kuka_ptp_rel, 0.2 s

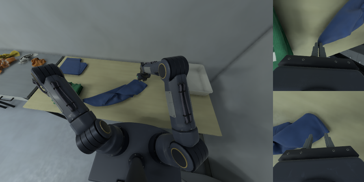R joints -32 66 -17 75 -8 31 5, 594 32 134, 28 10 -96, 41 -91 3, 41. L joints 42 52 -36 76 41 66 -96, 332 555 73, 14 -42 -90, -17 -90 40, 4. Torso joints 578. Base. Head 8 58. Camera 42 12 817, 52 7 -85, 14 -99 0

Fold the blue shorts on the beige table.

R: PTP_REL {A1 -1.81, A2 2.69, A3 -3.21, A4 -3.42, A5 1.53, A6 2.85, A7 6.46}
L: GRIP(3.1)
